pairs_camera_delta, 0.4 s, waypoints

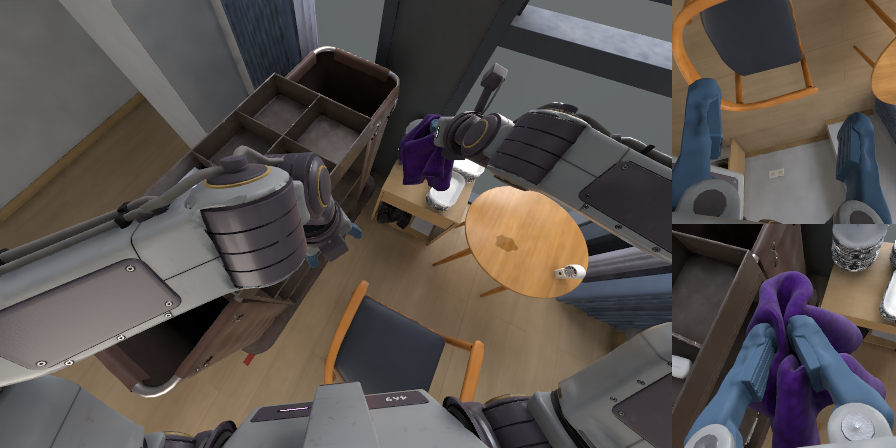R 217 -202 463, 0 -51 86, 100 0 0, 6. L -4 36 376, 22 40 89, 83 -55 5, 72. Base. Camera 1651, 0 -36 -93

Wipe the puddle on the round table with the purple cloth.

R: position x=+0 y=+0 z=+0 rotation rx=+0.0 ry=-0.1 rz=-0.2 grip=-1 | L: position x=+0 y=+0 z=+0 rotation rx=+0.0 ry=+0.0 rz=+0.0 | base forward=-50 left=-112 turn_left=+5.8
